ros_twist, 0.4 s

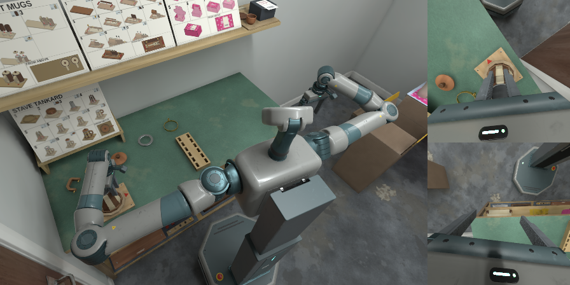R 336 -447 296, 0 0 -100, 0 100 0, 128. L 358 608 146, 0 1 -100, -94 33 1, 29. Base. Camera -314 458 1226, 55 -29 -78, -41 -91 6

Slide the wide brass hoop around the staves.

right_twist: {linear: {x: -0.001, y: -0.001, z: 0.000}, angular: {x: 0.00, y: 0.00, z: 0.00}}
right_gripper: {position: 0.128}
left_twist: {linear: {x: 0.074, y: 0.027, z: 0.100}, angular: {x: 0.00, y: 0.00, z: 0.00}}
left_gripper: {position: 0.029}
cmd_vel: {linear: {x: 0.000, y: 0.000}, angular: {z: 0.000}}
